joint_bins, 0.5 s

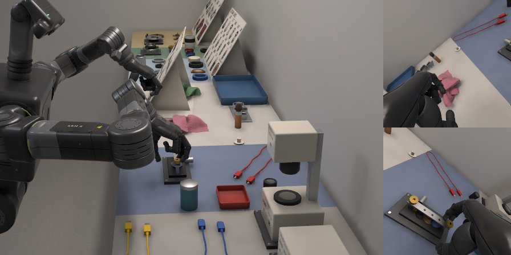R joints 106 28 -88 122 -121 95 -86, 461 -41 69, 1 0 -100, 100 -3 1, 49, tips 15 17 125, 24 77 126, 6 85 126, -10 40 66, -21 39 60. L joints 75 78 -35 136 78 -93 52, 400 301 138, 0 0 -100, -100 0 0, 22, tips 17 -21 107, 17 -72 107, 6 -43 75, -10 -40 66, -22 -39 60. Torso joints 174. Base. Camera 381 -1491 733, 9 93 -37, 100 -10 0

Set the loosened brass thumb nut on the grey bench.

127 133 126 115 126 120 115 117 128 128 128 128 130 128 128 128 128 128 128 128 128 128 128 128 127 128 128 127 127 128 59 128 128 128 128 128 128 128 128 128 128 128 128 128 128 128 128 128 128 128
